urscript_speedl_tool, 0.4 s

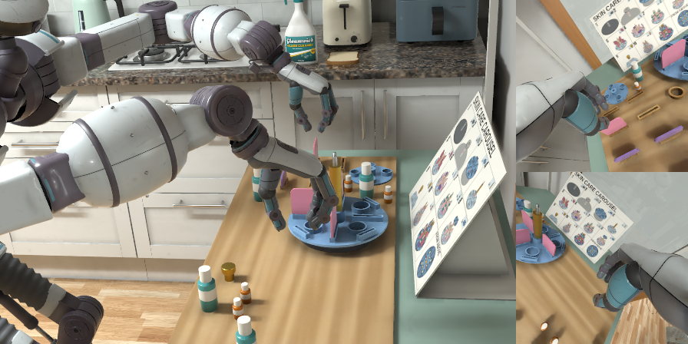R 17 609 1095, -1 100 0, 99 1 14, 38, tips 21 29 153, 34 87 155, 9 87 155. L 89 685 1724, 7 100 -2, -97 7 22, 15, tips 22 -40 152, 34 -76 154, 9 -76 154. Base. Camera 821, -4 42 90, 100 8 0

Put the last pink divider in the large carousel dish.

speedl(in_tool([0.000, 0.000, 0.000, 0.00, 0.00, 0.00]), a=5) # right
rq_move(174) # right
set_thumb([0.000, 0.000, 0.000]) # right
set_index([0.000, 0.000, 0.000]) # right
set_middle([0.000, 0.000, 0.000]) # right
speedl(in_tool([-0.014, 0.002, 0.036, -0.01, 0.01, -0.05]), a=5) # left
rq_move(222) # left
set_thumb([0.000, 0.000, 0.000]) # left
set_index([0.000, 0.000, 0.000]) # left
set_middle([0.000, 0.000, 0.000]) # left
set_base([0.000, 0.000, 0.000])
